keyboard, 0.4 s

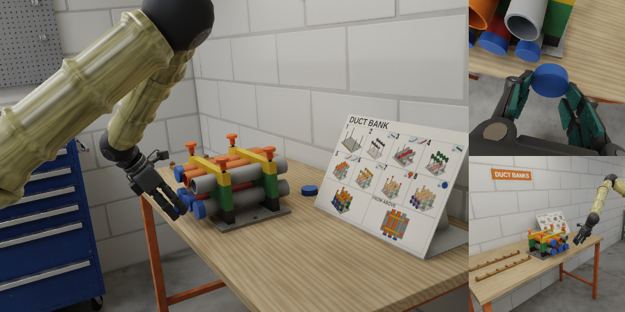R -207 421 1132, 46 85 24, 38 5 -92, 53. Base. Camera 526, -3 25 97, 99 10 0

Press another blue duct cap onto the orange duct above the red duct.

> a77 r18 w48 i4 q2 l15 x10
